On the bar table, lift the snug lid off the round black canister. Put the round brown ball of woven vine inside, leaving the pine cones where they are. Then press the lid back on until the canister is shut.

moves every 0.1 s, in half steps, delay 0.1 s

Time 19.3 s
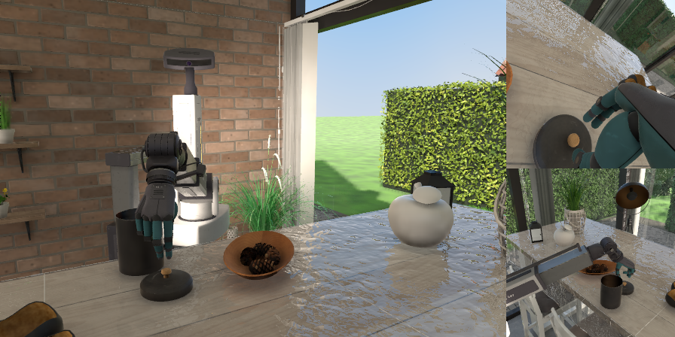C509 R454569435500600500507500400039t515519622i524573623m506573623r492531578l482532571e447528486

Rt500502500i500499500m500499500
R503500500t500505499i500498500m500498499r500499498l500500499
R500512497t501510498i499494500m500494499r500499496l501499497
R501526494t500500501i500501500m500501500r499500500l500500501
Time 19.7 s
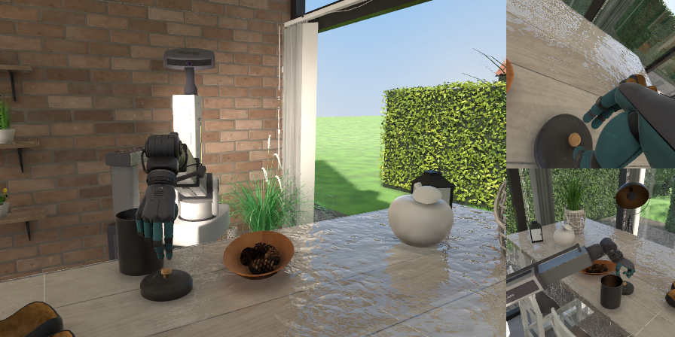C509 R454570435500600500508500400032t515524621i524571623m506571622r491531577l482532570e447528486

R501534494t500497501m500503501r500500501
R502536496t499497501i501500500m500501501
R502534499t500503500i500494500m500495500
R503528500t500508500i500490500m500491500
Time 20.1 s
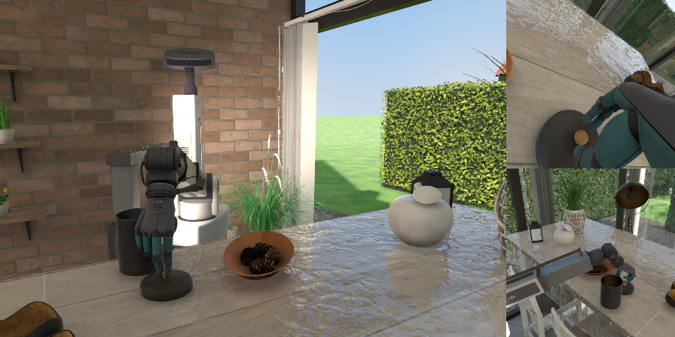C509 R454577434500600500508500400032t515524622i524571623m506571623r491531578l481532570e447535485

R502516503t500505500i500496500m500495500
Rt500504500i500495499m500496500
R503500500t500504500i500498500m500497500
hold
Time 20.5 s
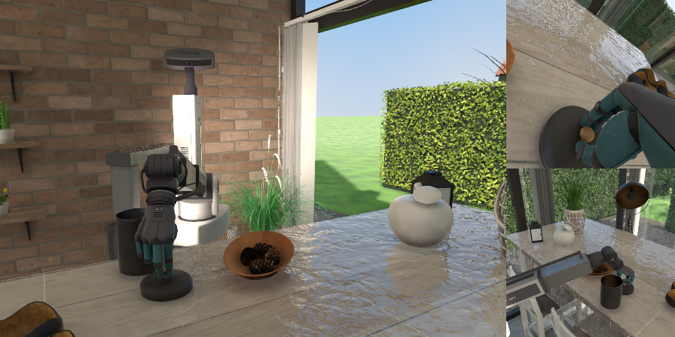C509 R454580434500600500508500400019t515530622i524563623m506564623r492531578l482532571e447538485

R503498500t500502499m500499500l501501500
Rt501507497i499497499m500497498r500499497l501500498
Rt501513495i499494498m499494497r500499496l502499496
Ri499493498r500499496l502499496
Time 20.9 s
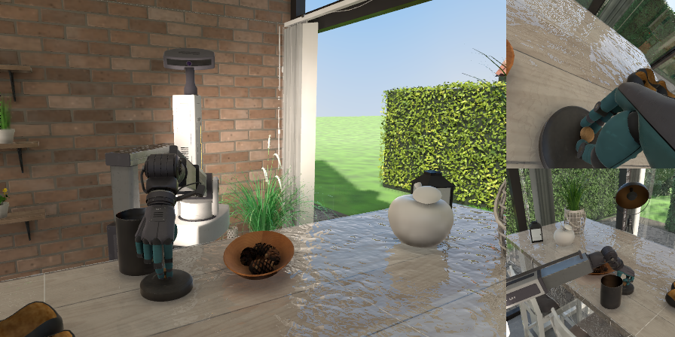C509 R454580434500600500508500400016t515532621i523562623m506563622r492531577l482532569e447538485

R503488500t501513496m500493498r500499496l502499496
R503476500t501512496r500499496l502499496
R504460502m500494498r500499496l501499496
R504444502r500499496l501499496
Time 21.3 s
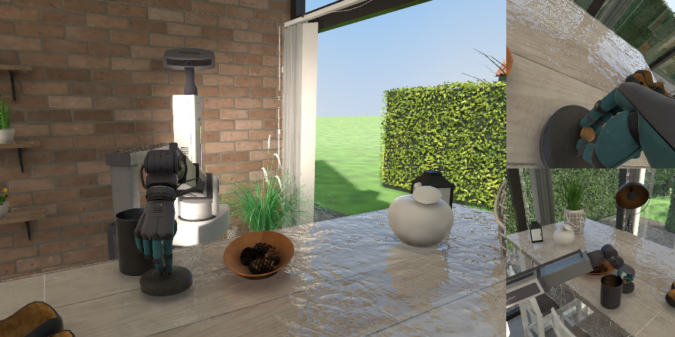C509 R454577434500600500508500400014t515533621i524561622m507562622r492529573l484530564e447536485

R503422500t501512496i499493499m499493497r500499496
R503406500r500499496l500500498
R501396502m500494498r500499496l500501498
R499396506
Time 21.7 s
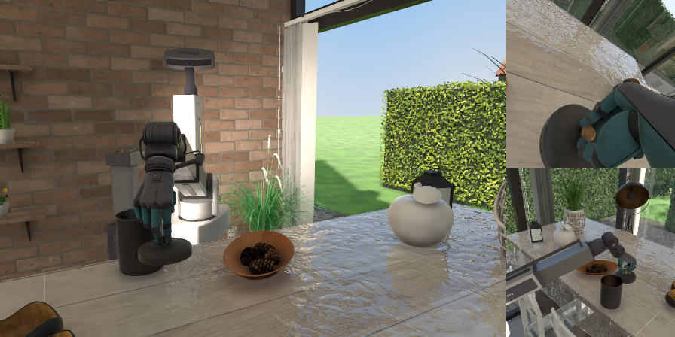C509 R454559434500600500507500400012t515533621i524561622m506561622r492528569l484530560e447522484

R486406522500502500500t501511497i499495499m500496499r500500496l500501499
R469422543500506500500t500509497i499496499m500497499l500501499
R453450562500508500500t500507498i499497499m500498499l500501499
R445478575500510500500t500505498i499498499m500499499r500501497
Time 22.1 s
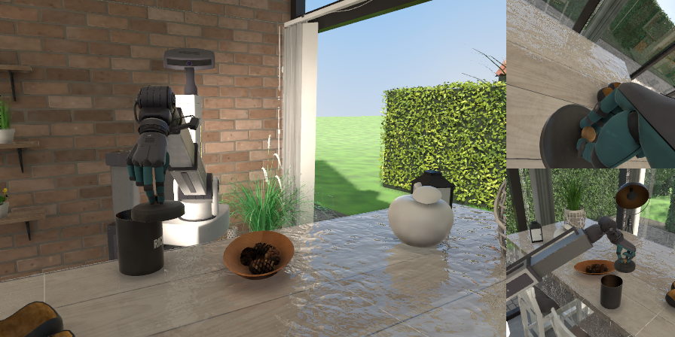C509 R449540440500600500504500400012t515533621i524560622m506561622r492528566l483531557e444504488

R441494580500510500500t500504499i499499500m500499500r500501498l501500501
R444498576501510502500t500503499r500501499l501500502
R455500561501508502500t500505499i499498500r499501500l501500503
R469500543
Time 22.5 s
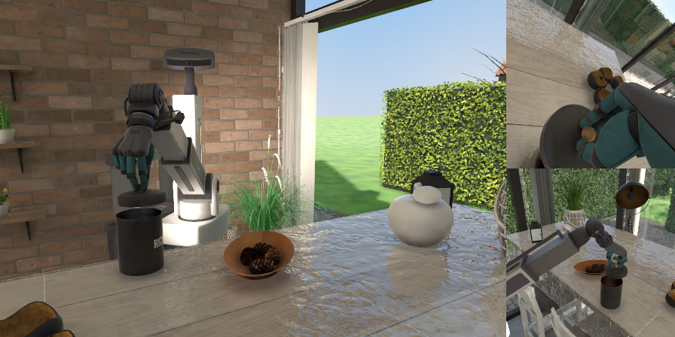C509 R437539455500600499498499400013t515532621i524561623m506561622r492529565l483531557e435503504

R484500523503502500500i500497499
Rt500505498
R503500500
Rt500507497i499496499m500497499r500500498
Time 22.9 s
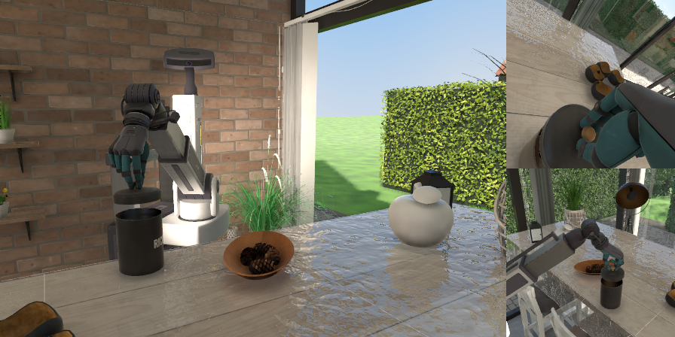C509 R432539461500600500496500400013t515533622i524561622m506561622r492529566l483531558e431503510

R501502502t501512496i499494499m500495498l501500500
R504516502502500503500t501513496r500500497
R504532502505500504500l500500499
R504534502t501511496
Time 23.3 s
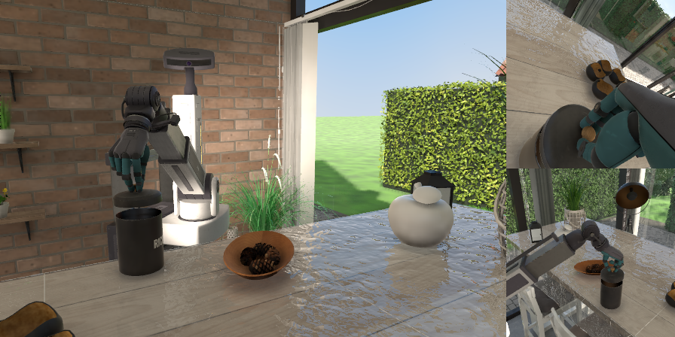C509 R432542461499600502496502400012t515533621i524560622m506561622r492529565l483531558e432504510

R504528502501500502500t500508497i499496499m500497499
R504524502501500502500t500505498i499498499m500498499l501500500
R503522500t500503499i499499500m501500500l501500501
R503518500t500502499r500500501l501500503
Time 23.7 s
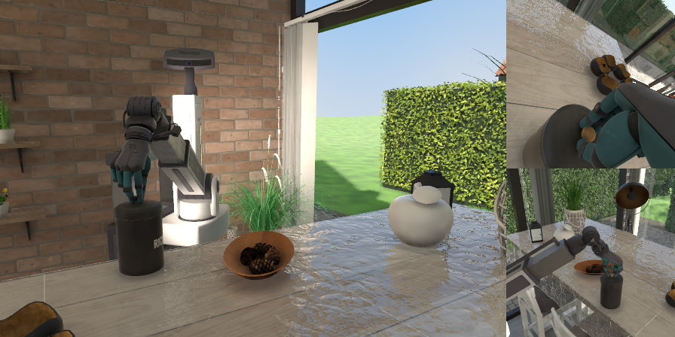C509 R432548462498600503496503400013t515532622i524560622m506561622r492529564l483531557e432510509

R503518500t500504499i499500500r500500502l501500504
R503516500t500506498i499497499m500498499
R503514500t501508498i499495499m500497499r499500499l501500501
Rt501511496i499493498m500495498r499500497l501500499
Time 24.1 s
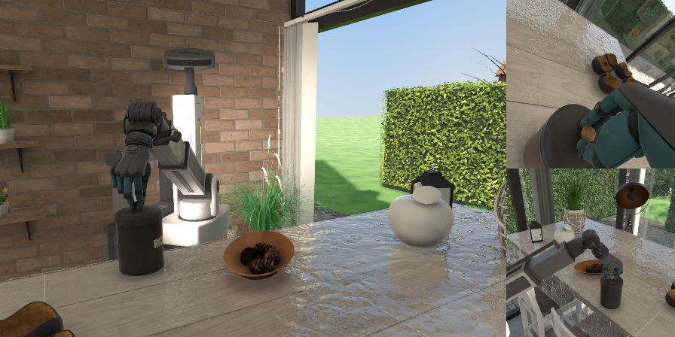C509 R432551461498600503496503400014t515533621i524562623m506562622r492529567l483531560e432513510

R504512502t501512496
Ri499492498r500500496l500500499
Rm500494498
Rt501510497i499494499m500495499r500500498
R503508500t500504499i499498500m500498500r500500501
R503504500t500499500i500501500m500501500
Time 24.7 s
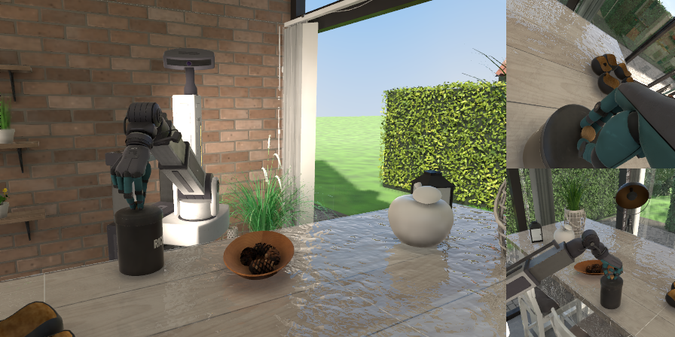C509 R432551461498600502495502400013t515533621i524561623m507561622r492529564l482531557e432513510

hold
R502502503t500499500i500502500m500502500
Rt500499500i500503500m500502500
R503500500t500497500i500504500m500503500
R504480499t500493500i500510500m500508500r500500503l500500502
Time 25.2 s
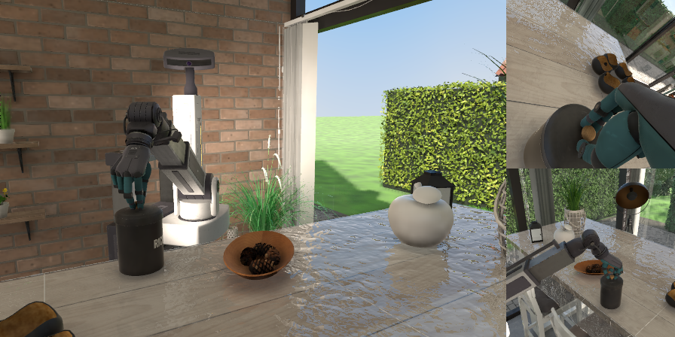C509 R432551462498600503496503400016t515532621i524562623m506563622r492529566l483531558e432513510

R506454501t500490500i500516499m500513500r499501505l500500508
R505430514t500488500i500515499m500514500r499501506l500500505
R505416528t500488501i500511499m500512501r499501506l500501509
R505426528t500490501i500506500r500502504
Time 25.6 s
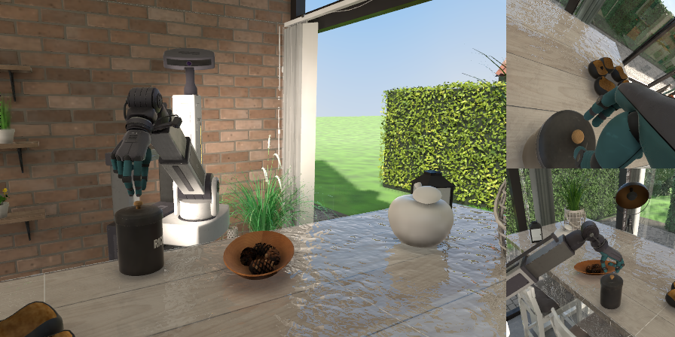C509 R433542463498600503496503400039t515522621i524577623m506575622r492530571l482531563e433505510

R506446523r500501503l500501506
R504472512r500501503l500501502
R503490505l500501502
Rl500501502
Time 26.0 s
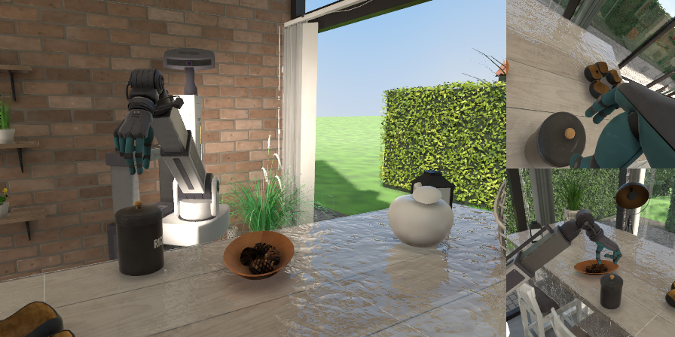C509 R433530468498600503496503400055t514513622i524583623m506582623r491531577l482532569e433495514

R503500500r500500501
hold
hold
hold
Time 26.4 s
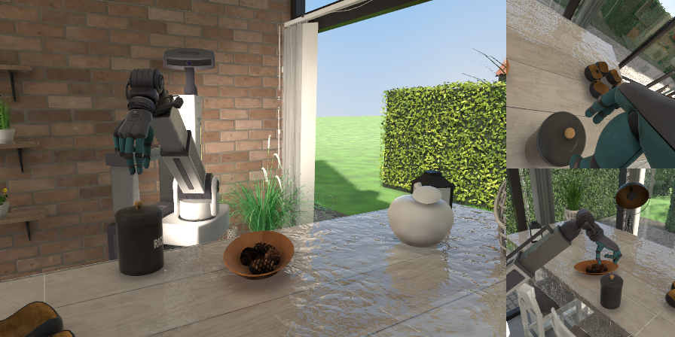C509 R433530468498600503496503400055t514512622i524583623m506582623r491532578l481532570e433495514

hold
hold
hold
hold
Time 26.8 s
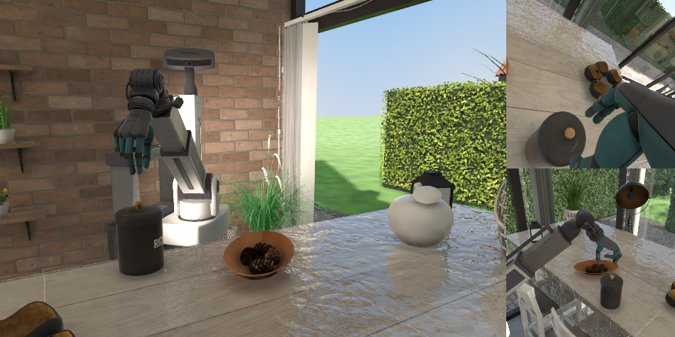C509 R433530468498600503496503400055t514512622i524583623m506582623r491532578l481532570e433495514

done
